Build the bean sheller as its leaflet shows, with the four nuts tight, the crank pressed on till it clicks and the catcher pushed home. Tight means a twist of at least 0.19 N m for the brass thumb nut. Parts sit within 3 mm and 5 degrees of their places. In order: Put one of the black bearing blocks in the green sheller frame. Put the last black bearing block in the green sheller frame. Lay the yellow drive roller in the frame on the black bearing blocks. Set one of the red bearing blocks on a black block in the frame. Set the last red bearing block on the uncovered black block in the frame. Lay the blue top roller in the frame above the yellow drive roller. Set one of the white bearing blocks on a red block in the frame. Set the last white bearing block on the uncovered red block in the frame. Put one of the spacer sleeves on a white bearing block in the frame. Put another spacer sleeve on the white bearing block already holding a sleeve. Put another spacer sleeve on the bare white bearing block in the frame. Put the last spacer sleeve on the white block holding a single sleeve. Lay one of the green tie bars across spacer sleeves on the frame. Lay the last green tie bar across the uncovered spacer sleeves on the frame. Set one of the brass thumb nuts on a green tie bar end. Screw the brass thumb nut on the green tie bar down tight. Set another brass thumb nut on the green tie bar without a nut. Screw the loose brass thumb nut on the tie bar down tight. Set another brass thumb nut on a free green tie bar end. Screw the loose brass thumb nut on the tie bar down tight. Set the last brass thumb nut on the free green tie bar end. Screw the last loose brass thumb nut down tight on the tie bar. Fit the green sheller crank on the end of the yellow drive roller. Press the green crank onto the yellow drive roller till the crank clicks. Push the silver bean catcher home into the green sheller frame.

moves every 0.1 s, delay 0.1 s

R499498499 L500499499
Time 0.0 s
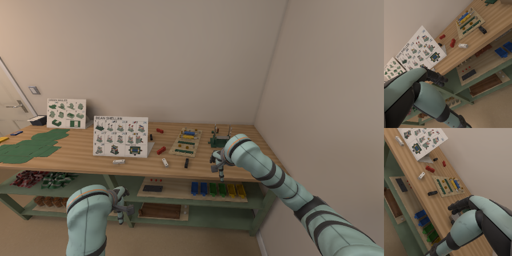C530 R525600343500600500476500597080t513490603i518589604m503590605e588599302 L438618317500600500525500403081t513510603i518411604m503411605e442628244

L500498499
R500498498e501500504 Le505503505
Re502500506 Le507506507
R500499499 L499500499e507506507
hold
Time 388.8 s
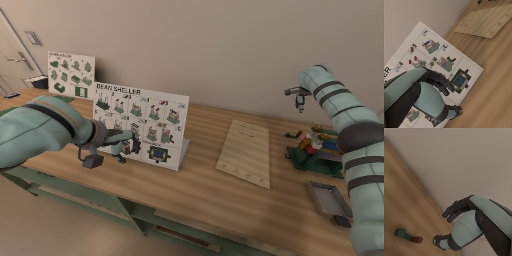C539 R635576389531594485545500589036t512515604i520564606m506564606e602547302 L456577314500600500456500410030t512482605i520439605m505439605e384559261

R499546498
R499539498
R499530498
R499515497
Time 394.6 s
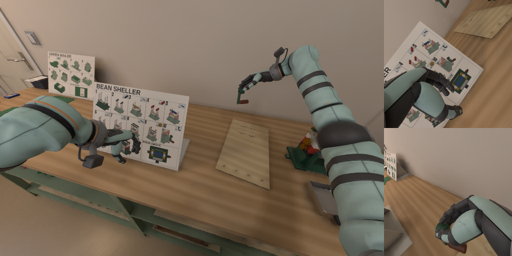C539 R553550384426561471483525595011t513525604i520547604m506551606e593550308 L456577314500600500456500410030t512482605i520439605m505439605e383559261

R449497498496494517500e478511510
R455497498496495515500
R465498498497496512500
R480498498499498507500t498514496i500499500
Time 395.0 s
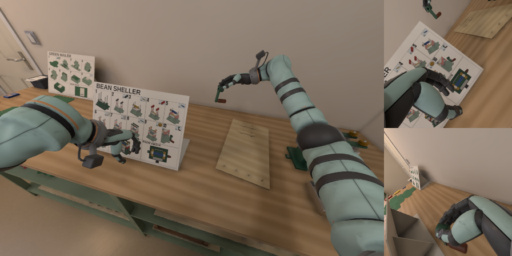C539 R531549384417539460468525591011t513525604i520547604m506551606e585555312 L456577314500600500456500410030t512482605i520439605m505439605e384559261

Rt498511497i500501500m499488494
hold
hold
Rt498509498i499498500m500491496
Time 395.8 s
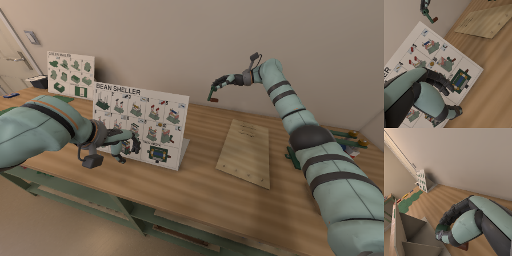C539 R526549384415534459465524591013t511523605i519547605m506551606e583557312 L456577314500600500456500410030t512482605i520439605m505439605e384559261

Rt501514496i500498499m499490495 B499478462
B498471451
Rt501515496m499489495 B498465441
Rt501516495i500497499m499488494 B498460433
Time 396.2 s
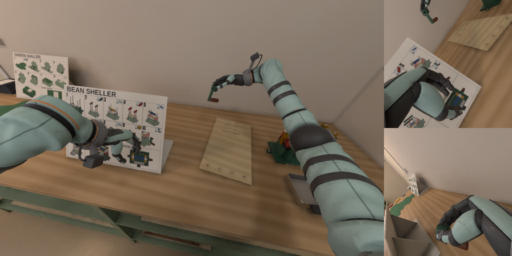C539 R527549384415534459465524591012t511524605i519546604m506551605e584557312 L456577314501600500456500410030t512482605i520439605m505439605e385559261

Rt501513496i500499499m499489495 B497458428
Rt501514496 B496456426
Rt501515495i499498499m499488494 B497456426
Rt501517495i499497499m499487494 B497457428
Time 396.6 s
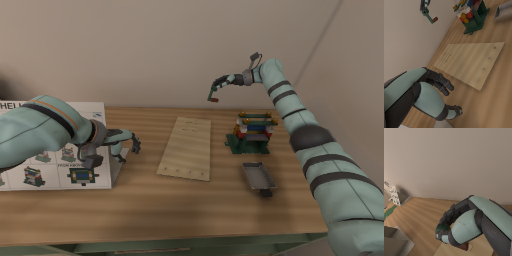C539 R526549384415533459465524591012t512524605i520546604m506551605e583557312 L456577313500600500456500410030t512482605i520439605m505439605e384559260

Rt501518494 B497461433
B497465440
Rm498487493 B498470449
R496497496t502510496i500497499m499496499 B499476460
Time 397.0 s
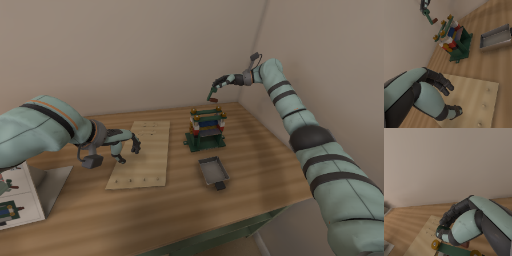C539 R526549384415533459465524591000t513533602i519544603m506544602e582557312 L456576313500600500456500410030t512482605i520439605m505439605e382559260

Ri500496499 B500484473
Rt500495503i501501502m501502504 B500492486
Rt499495504i501501502m501501503
Rt499497503i500499501m500499502
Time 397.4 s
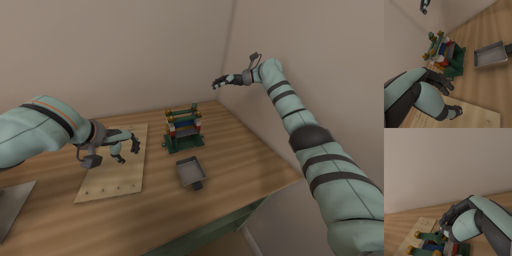C539 R525549384415533459465524591000t513536601i520544604m505542603e581557312 L455576313500600500456500410030t512482605i520439605m505439605e382559260

Rt500502501i500497500 B500500500
Rt500505500i500497500m500499500
Rt500505498i500498499m500498499
Rt501512496i498495498m500494497
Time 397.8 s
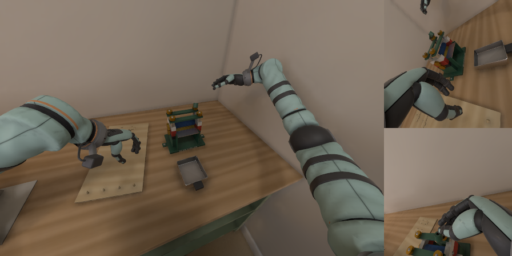C539 R526548384415534459465524591000t513534605i520543605m505542605e583557313 L456577314500600500456500410030t512482605i520439605m505439605e384559261

Rt502517492i497492496m499491495
Ri498493497
hold
Rm498494496
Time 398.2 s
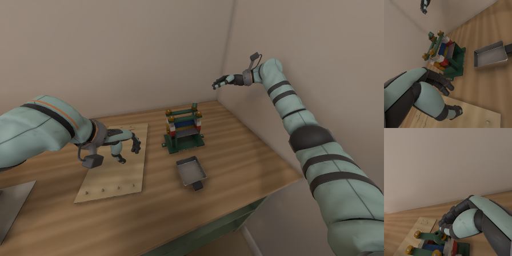C539 R526549384415533459465524591000t513537603i519542605m506540604e583557312 L456577314500600500456500410030t512482605i520439605m505439605e384559261

Rt502513494m498494497
Ri498494497m498495497
Rt502512494
hold
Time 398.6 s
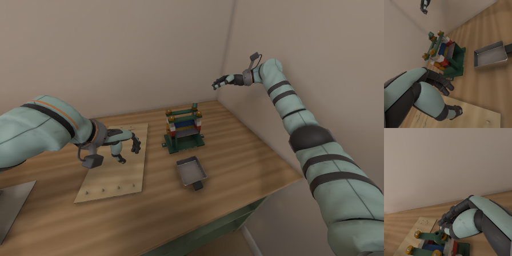C539 R526549384415533459465524591000t513538603i520542605m504539604e583557312 L456577314500600500456500410030t512482605i520439605m505439605e384559261

Rt501510494
Ri499494498
hold
Rt501509495
R500498497504499498500t500502498i499499499m501502500
R501498495508498495500t499486502i501511502m501512503
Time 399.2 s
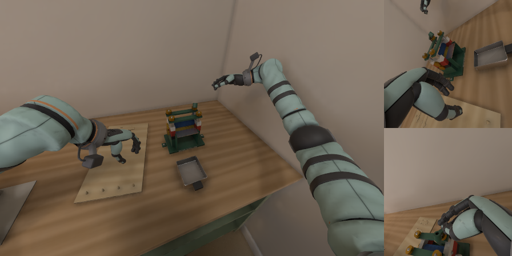C539 R526549384415533459465524591000t513541601i521543605m503538603e583557312 L456577314500600500456500410030t512482605i520439605m505439605e384559261

R501497494512497492500t499474503i501521502m501524503
R501497493514496491500t499472503i501521501m501524503
R502498493515495491500t499481502m501517501
R502498493515495491500i499506499
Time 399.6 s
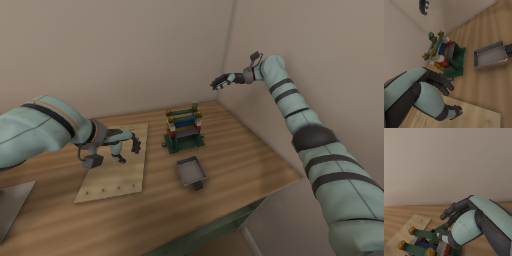C539 R527549382421549462463513592024t512521603i522560607m504557606e585556312 L456577314500600500456500410030t512482605i520439605m505439605e384559261

R501497493515496491500t500498500
R501497493516496491500
R502497492515496490500i499499499m501500499
R502498492515496490500i499499500
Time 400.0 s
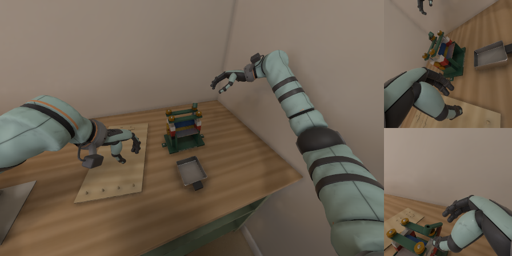C539 R528549380432567471458497591039t512513604i521566606m505565606e587557310 L456577314500600500456500410030t512482605i520439605m505439605e384559261

R501498493515495491500t501501501
R501498493515495491500
R501498493515496491500i500499500
R501498492515496491500
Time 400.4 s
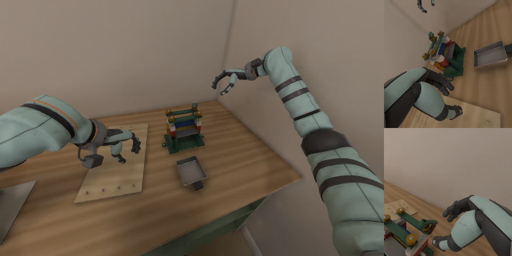C539 R529549378444581484450483585038t513514604i520565606m506565605e590558309 L456577314500600500456500410030t512482605i520439605m505439605e384559261

R502498492515495490500
R502499492515495490500
R501499492515496491500
R501499492515496491500
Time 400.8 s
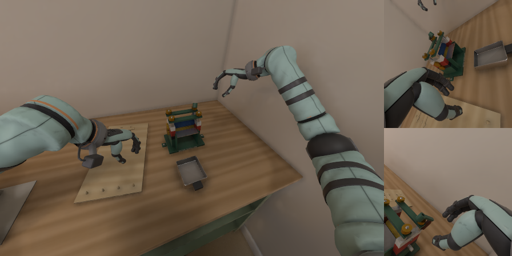C539 R530550376458591501442472576037t513514605i520564606m506565605e594559307 L456577314500600500456500410030t512482605i520439605m505439605e384559261

R501499493515496491500
R501499493515496491500
R500500492515495490500
R499501492515495490500
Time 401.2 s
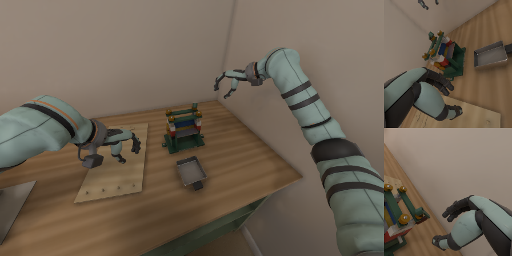C539 R531550374470593520433464565037t513514605i520564606m506565605e597561305 L456577314500600500456500410030t512482605i520439605m505439605e384559261

R496502493515496491500
R493503493515496491500
R490505493515496491500
R488506493515496491500
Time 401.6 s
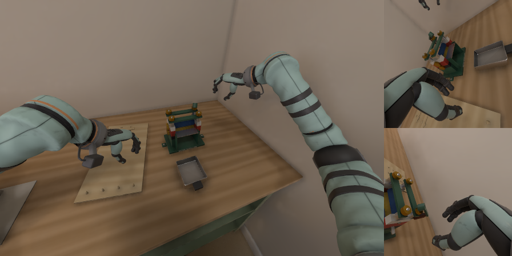C539 R530552372481590540424461551037t513514605i520564606m506565605e599564303 L456577314500600500456500410030t512482605i520439605m505439605e384559261

R487507493515495490500
R486507493515495490500
R486507493515496491500
R486508493515496491500e492517500
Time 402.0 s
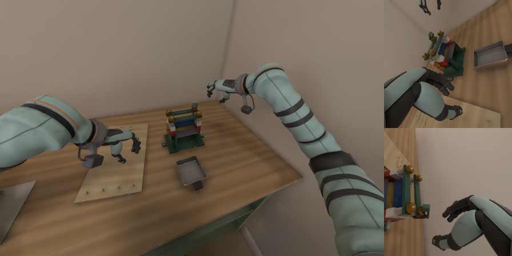C539 R525555370491580559415463537037t513514605i520564606m506565605e598569302 L456577314500600500456500410030t512482605i520439605m505439605e384559261

R486507493515495491500
R486508493515495491500
R486508494515496491500
R486508494515496491500
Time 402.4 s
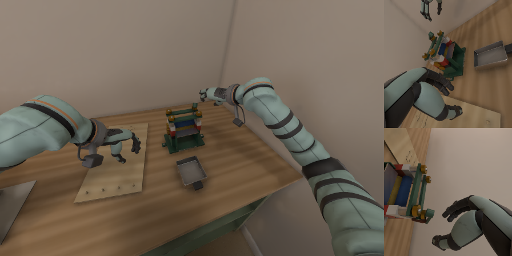C539 R519558368496566575408468523037t513514605i520564606m506565605e596576302 L456576314500600500456500410030t512482605i520439605m505439605e384559261

R487508493515496490500
R487508494515496490500
R487508494515496491500
R487508494515495491500
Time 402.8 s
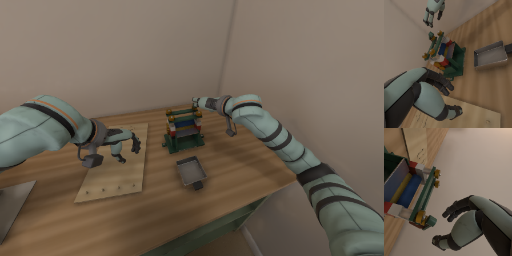C539 R513562366500547588403479511037t513514605i520564606m506565605e593581301 L456576314500600500456500410030t512482605i520439605m505439605e384559261

R487508494515496491500
R488507495514496492500
R491505497510497494500
R495503500506498496500
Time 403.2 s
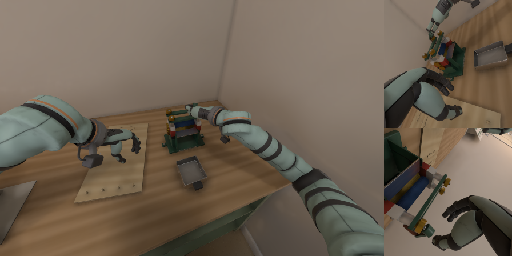C539 R507565365499526596400490501037t513514605i520564606m506565605e592586299 L456576314500600500456500410030t512482605i520439605m505439605e384559261

R498501501503499498500
hold
hold
hold
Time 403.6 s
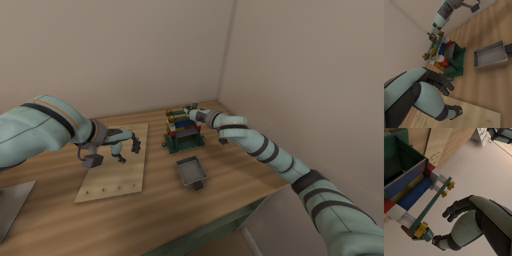C539 R506566365498521598400494499037t513514605i520564606m506565605e591587299 L456576314500600500456500410030t512482605i520439605m505439605e384559261

hold
R501498499
R502498500
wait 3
R500500509
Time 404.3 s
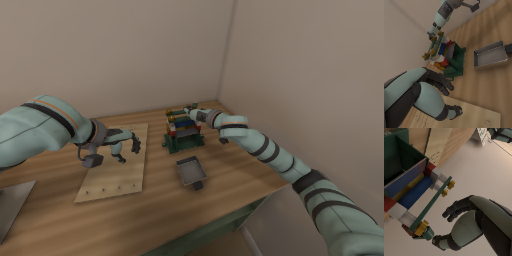C539 R507566365498521598400494499037t513514605i520564606m506565605e592587299 L456576314500600500456500410030t512482605i520439605m505439605e384559261

R499502520
R499504524
R499503523500499500500
R499502517
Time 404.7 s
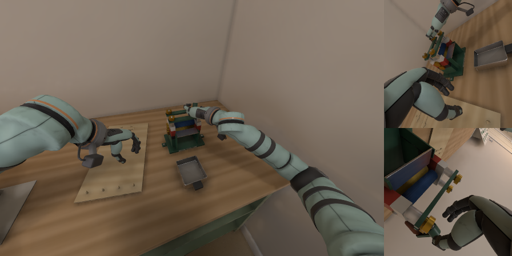C539 R506568373498521598400494499037t513514605i520564606m506565605e590586300 L456576314500600500456500410030t512482605i520439605m505439605e384559261

R500501511
R500500505
hold
R500498499
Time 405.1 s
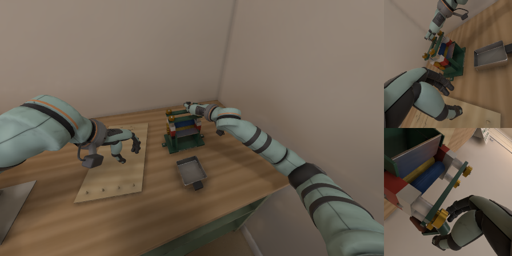C539 R506569379497521598400494498037t513514605i520564606m506565605e589584302 L456576314500600500456500410030t512482605i520439605m505439605e384559261

hold
Rt500503500i500496500m500498500
Rt500505500i500494500m500495500
R500499499i500494500
Rt500505500i500493500m500495500
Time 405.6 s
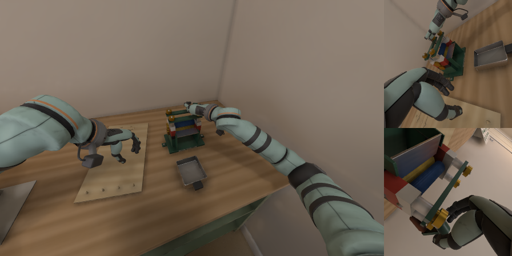C539 R506569379497521598400494498031t513517605i520560606m506562605e589584302 L456576314500600500456500410030t512482605i520439605m505439605e384559261

Rt500504500i500493500m500495500
Rt500504500i500493500
Rt500505500i500493499m500495500
Rt499500500i500498499m500495500
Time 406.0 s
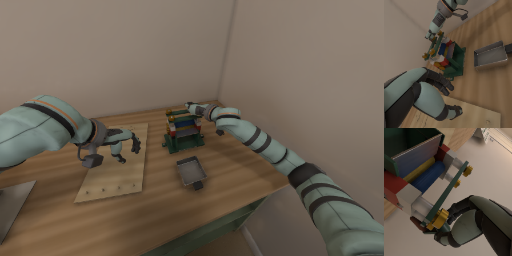C539 R506569379497521598400494498021t513521605i520553606m506556605e589584302 L456576314500600500456500410030t512482605i520439605m505439605e384559261

Rm500495500
Rt500504499i499497499m499500500
Rt501512497i499495499m500499499
Rt502518495i498492498m500496498
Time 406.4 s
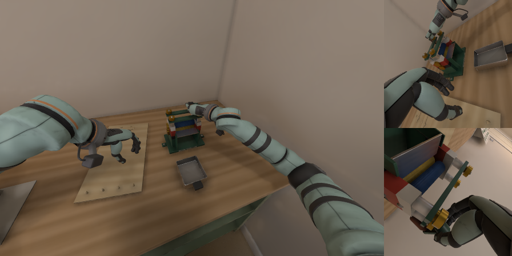C539 R506569379497521598400494498019t512521605i520551605m505554605e589584302 L456576314500600500456500410030t512482605i520439605m505439605e384559261

Rt502520494i498490497m500492497
hold
Ri498489496
hold
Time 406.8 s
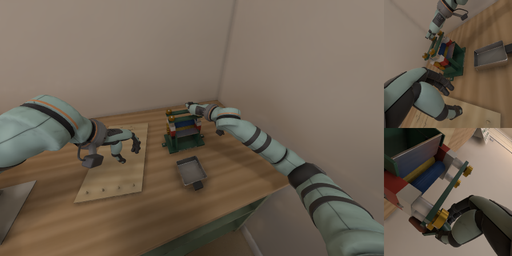C539 R506569379497521598400494498016t513524604i520551606m506554605e589584302 L456576314500600500456500410030t512482605i520439605m505439605e384559261

hold
hold
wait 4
R500497499
R501494501
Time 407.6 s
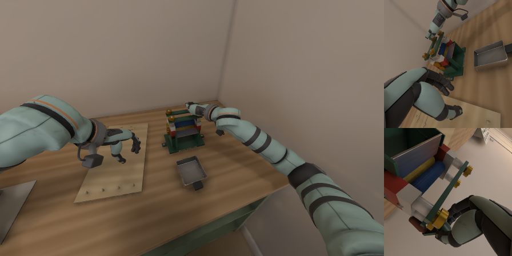C539 R506569379497521598400494498016t513524604i520551605m506553605e589584302 L456576314500600500456500410030t512482605i520439605m505439605e384559261

R501490503
R502485505
R502483506
R502488504
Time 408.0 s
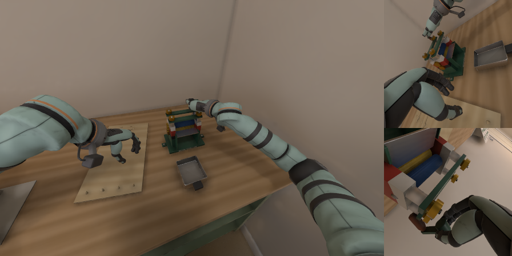C539 R507565381497521598400494498015t513524604i520551605m506553605e589581303 L456576314500600500456500410030t512482605i520439605m505439605e384559261

R501495500
hold
Rt501517495i499490497m499492496
R500498500
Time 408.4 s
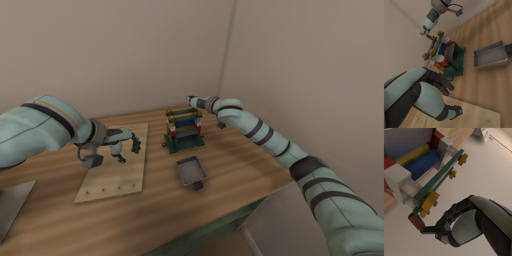C539 R507563382497521598400494498015t513524604i520551605m506553605e589579304 L456576314500600500456500410030t512482605i520439605m505439605e384559261

R503496508500500499500
R507495514500498498500
R509496510500494495500
R509498504500490491500
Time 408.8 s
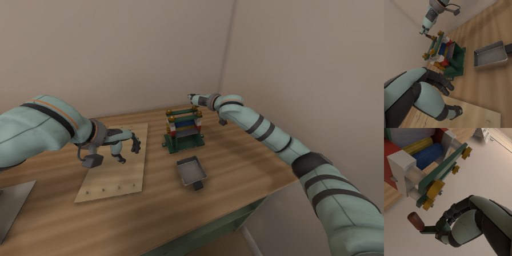C539 R509562386495521598400496496015t512524604i520550606m505553604e590575305 L456576314500600500456500410030t512482605i520439605m505439605e384559261

R510500500500489490500e515470500
R510500499500489490500
R509500500500489490500
R509500500500489490500
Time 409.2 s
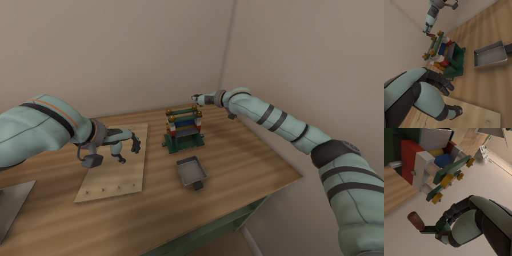C539 R512563387483523596403511480015t512524604i520550606m505553604e597562305 L456576314500600500456500410030t512482605i520439605m505439605e384559261

R509500499500489490500
R509500499500488490500
R508500500500488490500
R508500500500489490500
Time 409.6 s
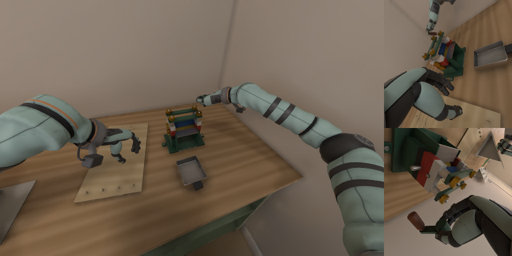C539 R516564388470526592410525464015t512524604i520550606m505553604e599556304 L456576314500600500456500410030t512482605i520439605m505439605e384559261

R508500499500489489500
R508499499500489489500
R508500500500489490500
R508500499500488490500
